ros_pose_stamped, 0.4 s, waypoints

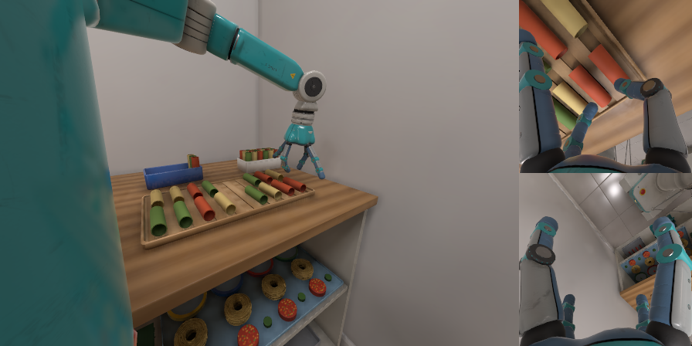R 451 -178 347, 0 0 -100, 0 100 0, 126, tips 0 -73 123, 72 0 123, 0 72 123, -72 0 123. L 533 389 82, 1 14 -99, 100 -7 0, 32, tips 0 23 123, 90 0 114, 0 -23 123, -96 0 109. Base. Head 50 17. Camera 138 72 218, 61 74 -30, 77 -64 0
right_pose: {position: {x: 0.4508, y: -0.1783, z: 0.3467}, orientation: {x: 0.000, y: -1.000, z: 0.000, w: 0.001}}
right_gripper: {position: 0.1261}
right_thumb: {thumb_x: 0.0000, thumb_y: -0.0726, thumb_z: 0.1232}
right_index: {index_x: 0.0724, index_y: 0.0000, index_z: 0.1233}
right_middle: {middle_x: 0.0000, middle_y: 0.0724, middle_z: 0.1233}
right_ring: {ring_x: -0.0724, ring_y: 0.0000, ring_z: 0.1233}
left_pose: {position: {x: 0.5327, y: 0.3893, z: 0.0820}, orientation: {x: -0.731, y: -0.679, z: -0.052, w: 0.050}}
left_gripper: {position: 0.0324}
left_thumb: {thumb_x: 0.0000, thumb_y: 0.0228, thumb_z: 0.1228}
left_index: {index_x: 0.0901, index_y: 0.0000, index_z: 0.1137}
left_middle: {middle_x: 0.0000, middle_y: -0.0229, middle_z: 0.1232}
left_ring: {ring_x: -0.0960, ring_y: 0.0000, ring_z: 0.1085}
base: {forward: 0.0000, left: 0.0000, turn_left: 0.000}
head: {pan: 0.880, tilt: 0.300}

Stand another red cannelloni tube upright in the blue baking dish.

right_pose: {position: {x: 0.4509, y: -0.1780, z: 0.3468}, orientation: {x: 0.000, y: -1.000, z: 0.000, w: 0.000}}
right_thumb: {thumb_x: 0.0000, thumb_y: -0.0725, thumb_z: 0.1232}
right_index: {index_x: 0.0723, index_y: 0.0000, index_z: 0.1233}
right_middle: {middle_x: 0.0000, middle_y: 0.0723, middle_z: 0.1233}
left_pose: {position: {x: 0.5431, y: 0.3679, z: 0.0790}, orientation: {x: -0.745, y: -0.663, z: -0.053, w: 0.045}}
left_gripper: {position: 0.0325}
left_thumb: {thumb_x: 0.0000, thumb_y: 0.0224, thumb_z: 0.1228}
left_index: {index_x: 0.0942, index_y: 0.0000, index_z: 0.1101}
left_middle: {middle_x: 0.0000, middle_y: -0.0225, middle_z: 0.1231}
left_ring: {ring_x: -0.0956, ring_y: 0.0000, ring_z: 0.1089}
head: {pan: 0.878, tilt: 0.299}
